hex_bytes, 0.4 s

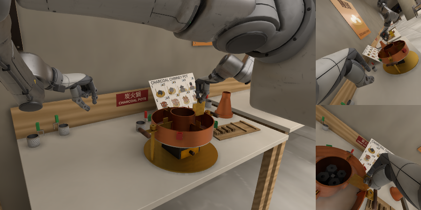R 212 331 1010, -8 99 11, -53 -13 84, 0, tips 17 43 133, 18 55 135, 7 49 67, -11 46 60. L -220 259 710, 21 91 37, -45 42 -78, 8, tips 16 -33 134, 17 -67 136, 7 -47 80, -11 -43 71. Base. Camera 577, 1 34 94, 100 -3 0

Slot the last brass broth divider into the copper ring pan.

7FF7F8851800800800FFF800800800800800800800800800800800800800800800800800800ED0800800800800800800800800800800800800800800800
